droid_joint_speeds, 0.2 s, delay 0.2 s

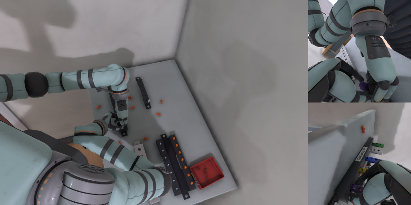R joints 33 33 -73 123 19 -126 73, 381 -130 31, 39 -63 -67, 85 53 0, 10, tips 12 23 104, 12 55 105, 5 36 62. L joints 61 -1 -46 65 109 -108 -40, 381 -134 61, 0 0 -100, 73 68 0, 13, tips 12 -22 104, 13 -57 106, 5 -37 62. Torso joints 237. Base. Camera 40 -359 865, 51 15 -85, 41 -91 9

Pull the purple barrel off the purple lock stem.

[0.00, 0.01, 0.00, 0.00, 0.00, 0.01, 0.00, 1.00, -0.001, 0.010, -0.001, 0.001, -0.021, 0.001, 0.000, 0.000, 0.000, 0.00, 0.00, 0.00, -0.01, 0.00, 0.00, 0.00, 0.97, -0.003, 0.002, 0.001, 0.000, 0.022, 0.001, 0.000, 0.000, 0.000, 0.000, 0.000, 0.000, 0.00]
